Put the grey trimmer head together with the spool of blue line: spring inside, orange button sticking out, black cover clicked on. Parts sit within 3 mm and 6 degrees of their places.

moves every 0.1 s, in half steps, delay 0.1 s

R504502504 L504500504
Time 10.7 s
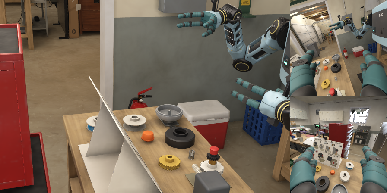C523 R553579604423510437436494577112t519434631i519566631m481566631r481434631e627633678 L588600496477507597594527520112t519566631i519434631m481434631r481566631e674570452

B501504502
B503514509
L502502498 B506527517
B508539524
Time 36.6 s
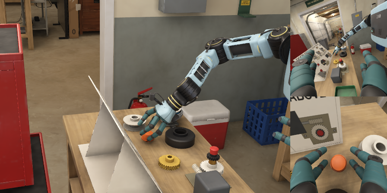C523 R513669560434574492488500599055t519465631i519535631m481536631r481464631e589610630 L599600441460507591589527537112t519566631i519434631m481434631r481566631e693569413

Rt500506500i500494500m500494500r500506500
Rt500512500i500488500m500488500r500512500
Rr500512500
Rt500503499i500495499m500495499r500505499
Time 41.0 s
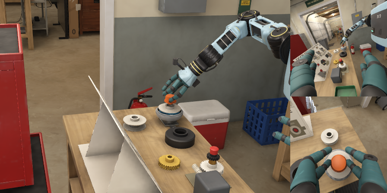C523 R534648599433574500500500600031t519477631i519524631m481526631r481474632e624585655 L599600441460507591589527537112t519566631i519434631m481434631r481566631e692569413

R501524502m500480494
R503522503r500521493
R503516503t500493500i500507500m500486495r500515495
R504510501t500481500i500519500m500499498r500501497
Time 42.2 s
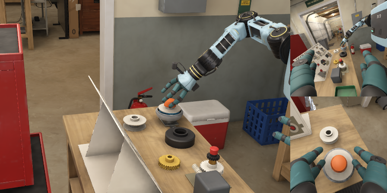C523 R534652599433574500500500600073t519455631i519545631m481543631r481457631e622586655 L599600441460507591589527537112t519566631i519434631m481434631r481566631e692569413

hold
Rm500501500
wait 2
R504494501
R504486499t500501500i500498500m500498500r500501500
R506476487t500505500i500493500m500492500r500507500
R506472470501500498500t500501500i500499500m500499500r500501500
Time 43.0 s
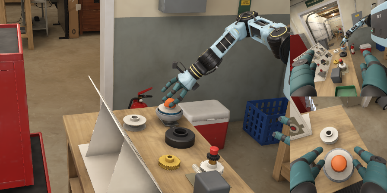C523 R534651599433574499500500600073t519455631i519544631m481544631r481456631e623586655 L599600441460507591589527537112t519566631i519434631m481434631r481566631e692569413

R509478442501498498500t500501500
R512488416501498496500t500499500i500502500r500498500
R518500393501496496500
R523508376501496496500e386564447
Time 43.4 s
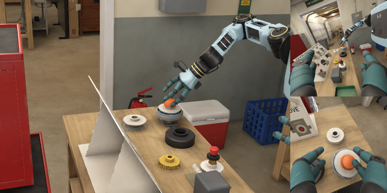C523 R535647590434575499499500600069t519457631i519543631m481543631r481457631e618588654 L599600441460507591589527537112t519566631i519434631m481434631r481566631e692569413

R530514371501494496500
R535516377
R538524396501496498500
R538530419
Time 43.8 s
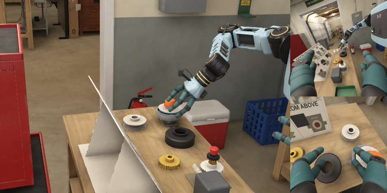C523 R539649570436577498496499600070t519457631i519543631m481543631r481457631e602597646 L598600441460507591589527537112t519566631i519434631m481434631r481566631e692569413

R532530451
R523528475498498499500
R515518492
hold
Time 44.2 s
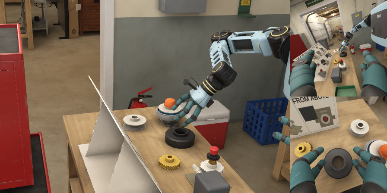C523 R543653562436577498496499600070t519457631i519543631m481543631r481457631e595604639 L599600441460507591589527537112t519566631i519434631m481434631r481566631e692569413

R506506502
hold
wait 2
R501510502
R499518502
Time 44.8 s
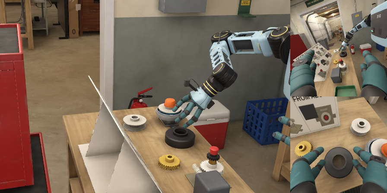C523 R544654561436577497495500600070t519457631i519543631m481543631r481457631e595604639 L599600441460507591589527537112t519566631i519434631m481434631r481566631e692569413

R498532501
R495542503501498498500
R497548503
R499546502
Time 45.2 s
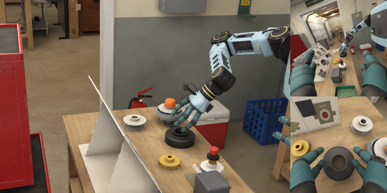C523 R543659561437577497495500600070t519457631i519543631m481543631r481457631e595605639 L599600441460507591589527537112t519566631i519434631m481434631r481566631e692569413

R501536502500500500500
R501526502
R501516502
hold
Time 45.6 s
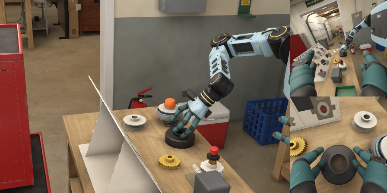C523 R543665562437578497495500600070t519457631i519543631m481543631r481457631e595608638 L599600441460507591589527537112t519566631i519434631m481434631r481566631e692569413

hold
Rt500506500i500494500m500493500r500506500
Rt500512500i500488500m500487500r500512500
Rt500512500i500488500
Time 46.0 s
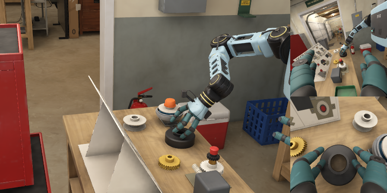C523 R543665562437578497495500600065t519460631i519541631m481541631r481459631e595608638 L599600441460507591589527537112t519566631i519434631m481434631r481566631e692569413

Rt500502500i500496500m500496500r500504500
Rt500504499i500492499m500492499r500508499
Rt500506499i500489498m500487498r500513498
Ri500488498m500486498r500514498
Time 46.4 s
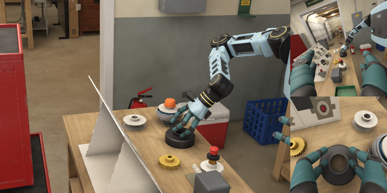C523 R543665562437578497495500600049t519467631i519532631m481534631r481465631e595608638 L599600441460507591589527537112t519566631i519434631m481434631r481566631e692569413

Rm500487498
Rt500498501i500505501m500497500r500504500
Rm500496500r500505500
Rt500497501r500506500
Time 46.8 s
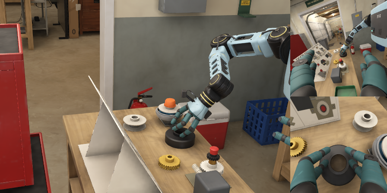C523 R543665562437578497495500600036t519472631i519524630m481534631r481466631e595608638 L599600441460507591589527537112t519566631i519434631m481434631r481566631e692569413

Ri500504501m500494500r500507500
Rm500493500r500508500
Rr500509499
Rm500492499
Rm500491499r500510499
R503496503r500511498
R503484503m500490499
R501460504m500489499r500512498
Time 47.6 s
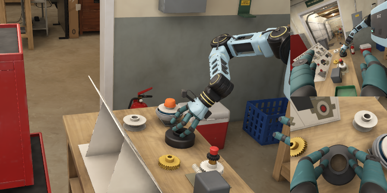C523 R543665562437578497495500600043t519470631i519530631m481534632r481466632e595608638 L599600441460507591589527537112t519566631i519434631m481434631r481566631e692569413

R497436503500502500500m500488498r500512498
R492412506500504500500r500513498
R488394507500504500500m500487498e481462495
R483382518500506500500m500486497r500514497
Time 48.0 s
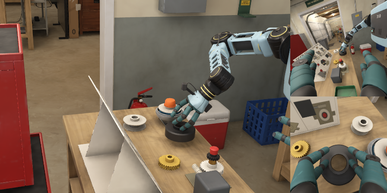C523 R542656562437578497495500600043t519470631i519530631m481534632r481467632e595605639 L599600441460507591589527537112t519566631i519434631m481434631r481566631e692569413

R480380530502508501500
R476394550499508502500m500485497r500515497
R475414570499508502500r500516497
R476446597499508502500m500484497
